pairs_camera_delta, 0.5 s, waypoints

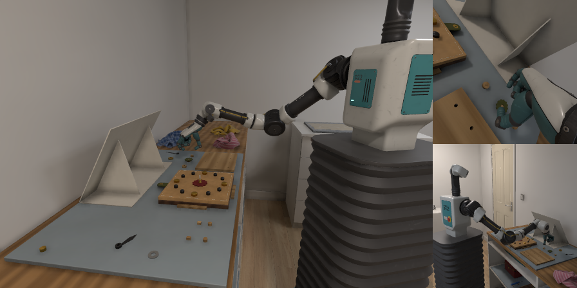R -131 32 1155, 0 96 27, -96 8 -26, 30, tips 15 15 110, 16 77 109, 6 44 73, -10 40 65, -22 40 59. Base. Camera 434, 0 -96 -28

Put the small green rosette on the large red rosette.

position x=-9 y=+29 z=+44 rotation rx=+0.5 ry=+9.1 rz=+3.0 grip=+2 thumb thumb_x=+1 thumb_y=+0 thumb_z=-3 index index_x=+0 index_y=+1 index_z=-2 middle middle_x=+0 middle_y=+0 middle_z=+0 ring ring_x=+0 ring_y=+0 ring_z=-1 little little_x=+0 little_y=+0 little_z=+0 | base forward=+0 left=+0 turn_left=+0.0
